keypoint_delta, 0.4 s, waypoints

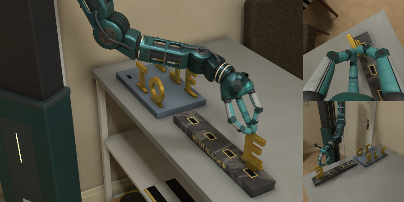R 267 729 1077, 36 77 -53, -75 57 33, 0, tips 0 -1 150, 12 7 149, -7 4 154. Base. Camera 895, 0 51 86, 100 1 0

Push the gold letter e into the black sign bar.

R508504507513471466455520502t500529477i469482474m541476457 B500500500
